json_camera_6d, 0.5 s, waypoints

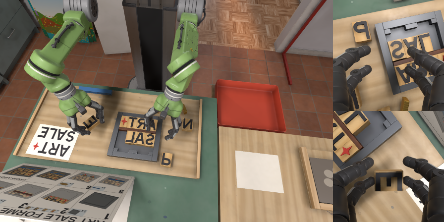R -270 46 706, 24 66 71, -69 63 -35, 45, tips 18 -30 146, 18 31 147, -18 32 147, -18 -31 147. L -25 67 702, -30 77 57, -91 -40 7, 57, tips 18 37 147, 18 -36 147, -18 -37 147, -18 36 147. Base. Camera 751, 3 -47 -88
{"right": {"position": [-0.270, 0.046, 0.706], "rotation": [0.679, 0.408, -0.610, -0.695, 0.626, -0.354], "gripper": 0.045, "thumb": [0.018, -0.030, 0.146], "index": [0.018, 0.031, 0.147], "middle": [-0.018, 0.032, 0.147], "ring": [-0.018, -0.031, 0.147]}, "left": {"position": [-0.025, 0.067, 0.702], "rotation": [-0.286, 0.496, -0.820, -0.912, -0.404, 0.073], "gripper": 0.057, "thumb": [0.018, 0.037, 0.147], "index": [0.018, -0.036, 0.147], "middle": [-0.018, -0.037, 0.147], "ring": [-0.018, 0.036, 0.147]}, "base": [0.000, 0.000, 0.000]}

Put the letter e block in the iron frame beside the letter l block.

{"right": {"position": [-0.164, 0.079, 0.716], "rotation": [0.922, -0.024, -0.387, -0.172, 0.870, -0.463], "gripper": 0.044, "thumb": [0.018, -0.031, 0.146], "index": [0.018, 0.030, 0.146], "middle": [-0.018, 0.028, 0.146], "ring": [-0.018, -0.027, 0.146]}, "left": {"position": [0.075, -0.016, 0.772], "rotation": [0.265, 0.516, -0.814, -0.959, 0.232, -0.166], "gripper": 0.057, "thumb": [0.018, 0.037, 0.147], "index": [0.018, -0.036, 0.147], "middle": [-0.018, -0.038, 0.147], "ring": [-0.018, 0.036, 0.146]}, "base": [0.000, 0.000, 0.000]}
